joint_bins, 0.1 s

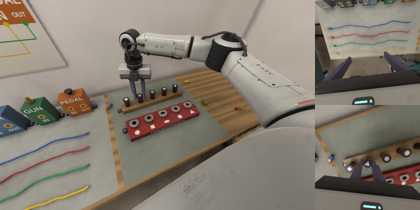R joints 94 26 -92 73 -87 91 76, 556 -154 62, 0 0 -100, -49 -87 0, 32. L joints -1 124 15 89 124 -101 8, 365 474 282, 0 0 -100, 0 -100 0, 128. Torso joints 370. Base. Head -28 46. Camera 141 -38 440, 61 -32 -72, -47 -88 0

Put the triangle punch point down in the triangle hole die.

132 128 130 128 130 132 128 39 129 128 128 128 128 128 128 255 128 128 128 128 128 128
